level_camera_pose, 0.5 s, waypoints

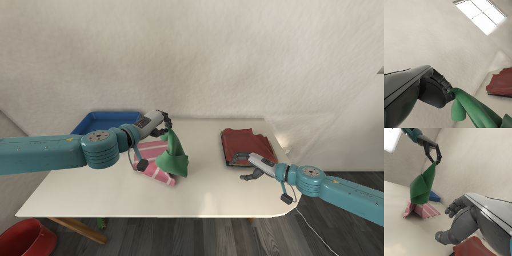R 186 511 318, -55 82 19, -49 -50 71, 50, tips 15 14 124, 21 79 125, 4 79 125. L -89 343 377, 31 79 53, -41 61 -68, 1, tips 14 -42 123, 20 -57 126, 3 -59 126. Base. Head 0 42. Camera 712, 0 67 74, 100 0 0
R546628329445582519451450571050t500500500i500500500m500500500 L478586344531579553459561432001t500500500i500500500m500500500 B500500500 E500500

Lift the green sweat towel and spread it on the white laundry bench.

Rm500499500 L478585344531579554460562432000t507468482i499527487m501514493 B500501500
